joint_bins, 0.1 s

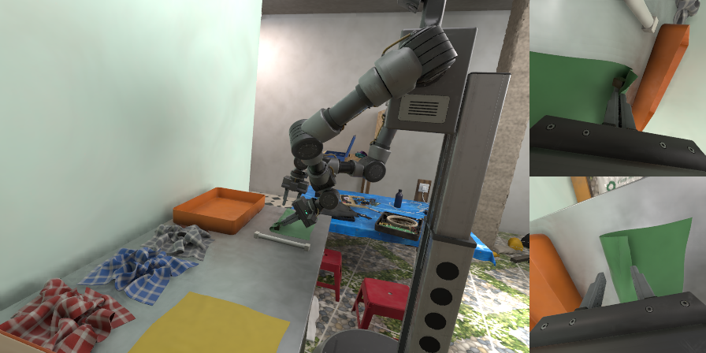R joints 9 -1 -28 90 12 -91 -77, 469 -105 63, 15 1 -99, -99 -6 -15, 44. L joints 54 -6 -132 78 -49 -80 94, 444 35 31, 79 4 -62, 62 5 79, 2. Torso joints 916. Base. Camera 143 1082 452, 35 -91 -21, -92 -38 8

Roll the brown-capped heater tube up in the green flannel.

135 122 136 116 126 119 124 102 128 128 128 128 128 128 128 0 128 128 128 128
